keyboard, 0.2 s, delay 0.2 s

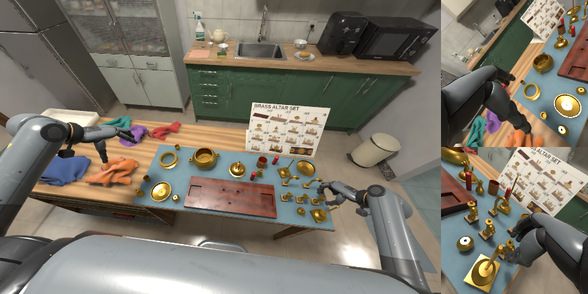R 485 686 228, -20 98 -5, -22 0 98, 35, tips 17 21 124, 26 73 124, 6 73 125, -13 41 67. L -389 457 335, 0 100 1, -57 1 -82, 96, tips 17 13 122, 29 -106 123, 6 -107 125, -18 -107 121. Base. Camera 773, 0 80 60, 100 0 0

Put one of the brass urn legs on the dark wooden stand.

R> f3 x9 thumb 0 6 0 index 0 -4 0 middle 0 -5 0
